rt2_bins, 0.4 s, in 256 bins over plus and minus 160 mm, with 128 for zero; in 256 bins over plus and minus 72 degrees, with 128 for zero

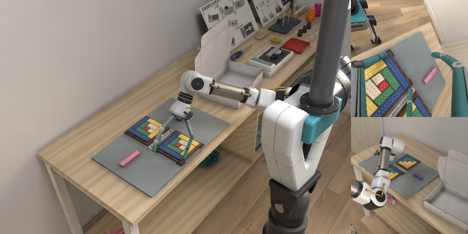R 532 46 60, -8 62 -78, 81 50 31, 144, tips 0 -79 200, 66 39 200, -69 40 199. Base. Camera -324 711 1094, 59 -50 -63, -68 -73 -6

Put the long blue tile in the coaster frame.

0 129 124 164 128 128 128 0 128 115 128 140 135 128 117 134 128 128 128 128
